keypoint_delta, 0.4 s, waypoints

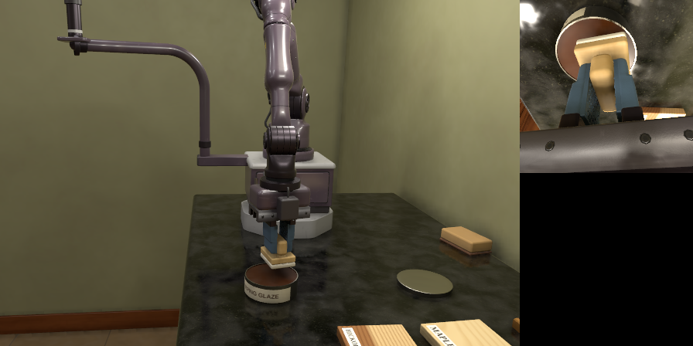R 39 286 711, 0 100 0, 94 0 33, 17. Camera 375, 1 22 98, 100 -2 0

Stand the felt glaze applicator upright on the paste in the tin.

R490518488516500506484500494
